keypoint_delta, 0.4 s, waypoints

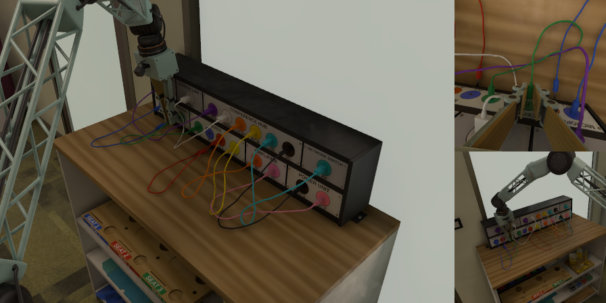R -198 742 1327, 15 99 1, -68 9 73, 13. Base. Camera 817, 0 56 83, 100 0 0

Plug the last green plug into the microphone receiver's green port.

R516500514494501514511499495 B500500501
